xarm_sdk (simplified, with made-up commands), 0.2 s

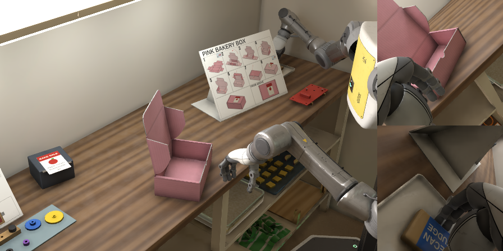R 308 -790 22, 15 -9 -98, 52 85 0, 48, tips 13 17 134, 25 80 135, 7 80 135, -11 79 131. L 514 322 132, 0 0 -100, -69 73 0, 64, tips 12 -11 133, 25 -91 135, 6 -91 136, -11 -91 131. Base. Camera 623 1549 1063, 4 -86 -52, -100 -5 2
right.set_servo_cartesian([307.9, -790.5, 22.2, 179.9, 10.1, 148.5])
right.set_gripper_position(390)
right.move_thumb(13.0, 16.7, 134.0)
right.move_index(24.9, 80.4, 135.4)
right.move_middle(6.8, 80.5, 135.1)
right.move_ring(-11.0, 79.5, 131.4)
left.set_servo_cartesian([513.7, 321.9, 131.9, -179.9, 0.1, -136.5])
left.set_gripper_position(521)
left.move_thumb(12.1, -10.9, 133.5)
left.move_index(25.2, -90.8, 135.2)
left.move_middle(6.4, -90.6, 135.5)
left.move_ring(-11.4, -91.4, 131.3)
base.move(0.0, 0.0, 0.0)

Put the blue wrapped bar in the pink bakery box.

right.set_servo_cartesian([308.3, -791.0, 50.5, 179.8, 10.0, 148.0])
right.set_gripper_position(267)
right.move_thumb(13.1, 25.3, 133.0)
right.move_index(24.4, 75.6, 134.0)
right.move_middle(6.6, 77.4, 134.3)
right.move_ring(-11.0, 78.4, 131.3)
left.set_servo_cartesian([514.1, 321.4, 131.9, -179.9, 0.1, -136.5])
left.set_gripper_position(522)
left.move_thumb(12.5, -11.5, 133.6)
left.move_index(25.2, -91.0, 135.2)
left.move_middle(6.4, -90.0, 134.8)
left.move_ring(-11.4, -91.5, 131.3)
